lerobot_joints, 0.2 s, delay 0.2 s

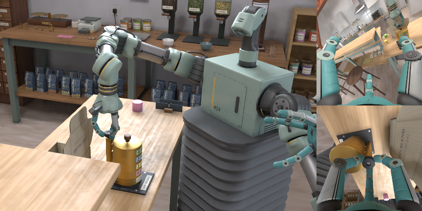R joints 113 33 -105 100 -104 103 -60, 494 -158 181, 0 0 -100, 1 -100 0, 25, tips 0 -22 147, 16 10 146, -17 11 146. L joints 18 44 77 144 -101 120 -120, 269 339 345, 80 -60 -7, -60 -80 -4, 142, tips 0 82 147, 71 -41 147, -71 -41 147. Torso joints 350. Base. Camera 1044 875 801, -54 -74 -40, -82 58 4
{"right_j1.pos": 113.0, "right_j2.pos": 33.4, "right_j3.pos": -104.8, "right_j4.pos": 99.7, "right_j5.pos": -103.7, "right_j6.pos": 102.9, "right_j7.pos": -59.6, "right_grip.pos": 17, "right_thumb_x.pos": 0.0, "right_thumb_y.pos": -21.6, "right_thumb_z.pos": 146.5, "right_index_x.pos": 16.3, "right_index_y.pos": 9.8, "right_index_z.pos": 146.4, "right_middle_x.pos": -17.4, "right_middle_y.pos": 11.0, "right_middle_z.pos": 146.2, "left_j1.pos": 18.5, "left_j2.pos": 44.2, "left_j3.pos": 76.9, "left_j4.pos": 143.9, "left_j5.pos": -101.3, "left_j6.pos": 119.8, "left_j7.pos": -120.0, "left_grip.pos": 100, "left_thumb_x.pos": 0.0, "left_thumb_y.pos": 82.0, "left_thumb_z.pos": 146.6, "left_index_x.pos": 71.1, "left_index_y.pos": -41.0, "left_index_z.pos": 146.5, "left_middle_x.pos": -71.1, "left_middle_y.pos": -41.0, "left_middle_z.pos": 146.5, "t1.pos": 350.1, "forward.pos": 0.0, "left.pos": 0.0, "turn_left.pos": 0.0}

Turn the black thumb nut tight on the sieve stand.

{"right_j1.pos": 110.3, "right_j2.pos": 33.7, "right_j3.pos": -100.6, "right_j4.pos": 100.0, "right_j5.pos": -107.7, "right_j6.pos": 107.2, "right_j7.pos": -0.4, "right_grip.pos": 7, "right_thumb_x.pos": 0.0, "right_thumb_y.pos": -9.3, "right_thumb_z.pos": 141.2, "right_index_x.pos": 3.6, "right_index_y.pos": 2.3, "right_index_z.pos": 139.4, "right_middle_x.pos": -4.2, "right_middle_y.pos": 0.9, "right_middle_z.pos": 139.1, "left_j1.pos": 18.5, "left_j2.pos": 44.1, "left_j3.pos": 76.9, "left_j4.pos": 143.9, "left_j5.pos": -101.3, "left_j6.pos": 119.8, "left_j7.pos": -120.0, "left_grip.pos": 100, "left_thumb_x.pos": 0.0, "left_thumb_y.pos": 82.0, "left_thumb_z.pos": 146.6, "left_index_x.pos": 71.1, "left_index_y.pos": -41.1, "left_index_z.pos": 146.5, "left_middle_x.pos": -71.1, "left_middle_y.pos": -41.0, "left_middle_z.pos": 146.5, "t1.pos": 350.1, "forward.pos": 0.0, "left.pos": 0.1, "turn_left.pos": 0.0}
